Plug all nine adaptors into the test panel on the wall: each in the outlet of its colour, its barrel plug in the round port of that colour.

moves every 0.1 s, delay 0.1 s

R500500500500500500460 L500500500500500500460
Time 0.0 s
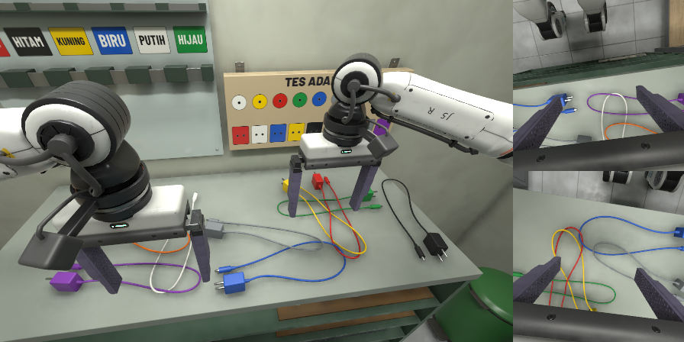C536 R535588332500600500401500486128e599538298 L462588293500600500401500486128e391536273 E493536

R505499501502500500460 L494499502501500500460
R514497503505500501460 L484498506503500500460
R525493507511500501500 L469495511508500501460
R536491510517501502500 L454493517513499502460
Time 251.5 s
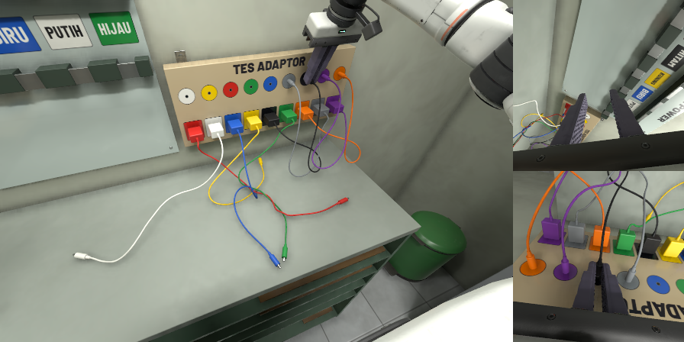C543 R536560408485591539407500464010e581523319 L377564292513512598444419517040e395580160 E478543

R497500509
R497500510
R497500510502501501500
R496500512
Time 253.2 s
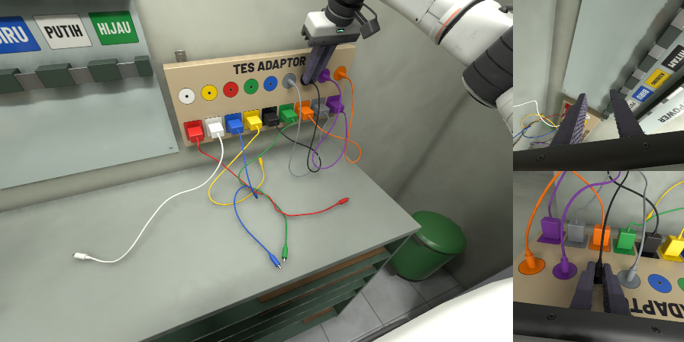C543 R535561408485591538407500464025e579523320 L377564292513512598444419517040e395580160 E478543

L500500500
hold
hold
hold
R502490494
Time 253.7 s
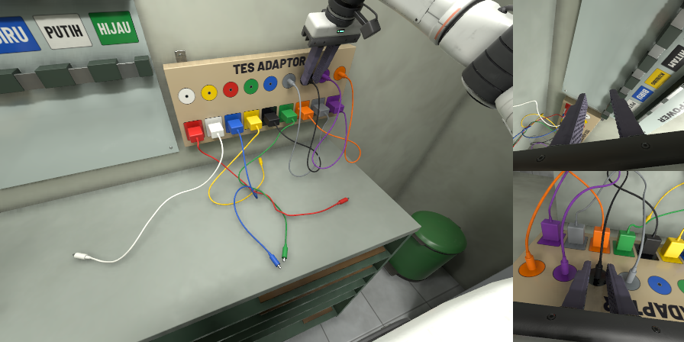C543 R536561408485592537407500464026e579522320 L377564292513512598444419517040e395580160 E478543

R504481486500499500500
R501475474500494498500
R495477465499488496500
R485491464498481493500
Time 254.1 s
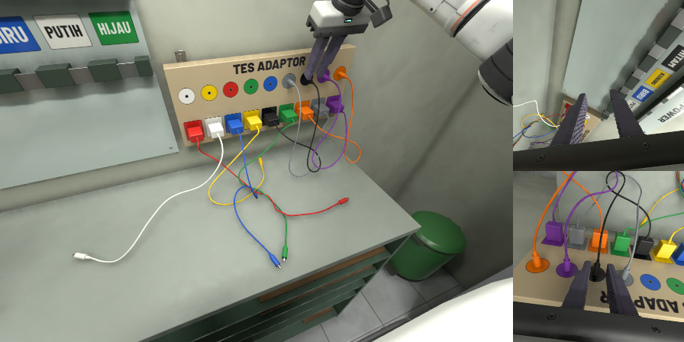C543 R536554402485592537408501461026e583520318 L377564292513512598444419517040e395580160 E478543

R476507467498475491500e503498498
R473517471498472490500
R474519475498471491500
R475521477497471492500
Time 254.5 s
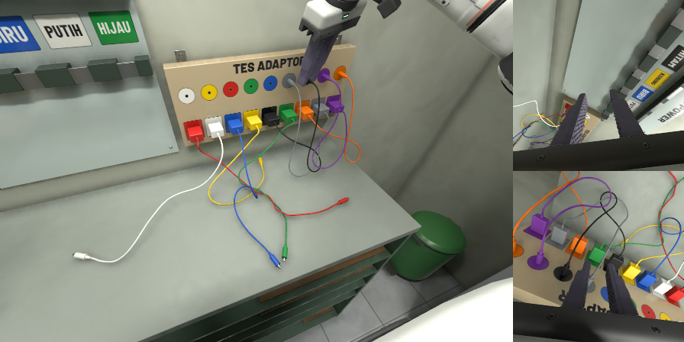C543 R528554388485594531428511432026e586519317 L377564292513512598444419517040e395579160 E478543

R476521478497471492500
R478521479497471492500
R480519479497471493500
R482519478497471493500
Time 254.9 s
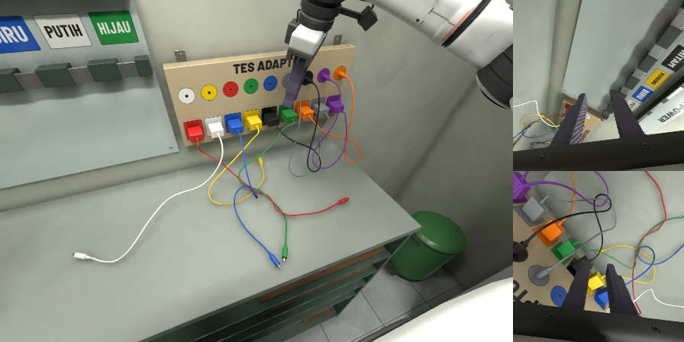C543 R517563378486597521466515407026e582522319 L377564292513512598444419517040e395579160 E478543

R484518478497470493500e490503504
R485518477496470494500e491501503
R487518477496471495500
R488518477495470495500
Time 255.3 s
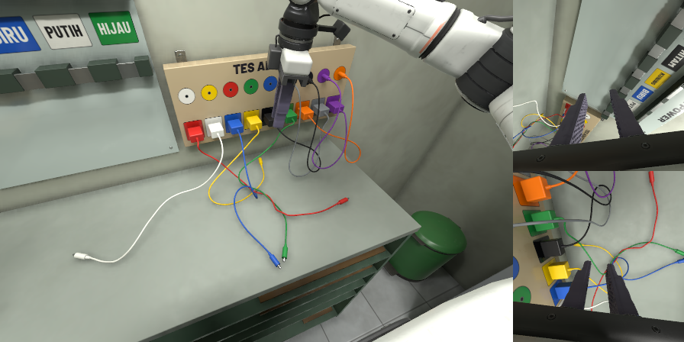C543 R510572368489599510512511401026e578524321 L377564292513512598444419517040e395580160 E478543

R490517476495470495500
R491516476495470496500
R493516475495470497500
R494516474494470497500
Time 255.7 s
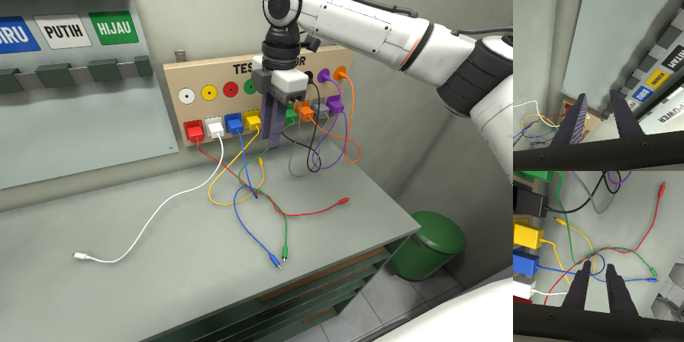C543 R506579357495600499555502416026e574527322 L377564292513512598444419517040e395580160 E478543

R495515473493470498500
R497515473493471498500e493504502
R499515473493471498500
R500514471492470499500
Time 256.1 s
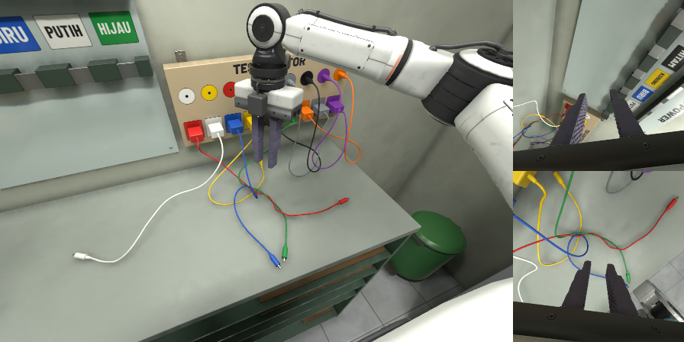C543 R504586345501599489586493450026e571531323 L377564292513512598444419517040e395580160 E478543

R501514470491470500500
R502513470491471500500
R504513469491472500500e495502501
R504513468490472501500e498497500
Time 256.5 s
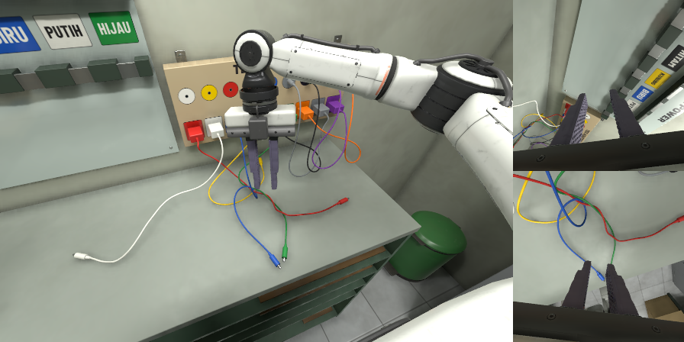C543 R504592332510597479599488494026e569535324 L377564292513512598444419517040e395580160 E478543

R505513467489472501500
R506515465488472501500
R505518465488473502500e495504500
R504521469490478502500e495503501
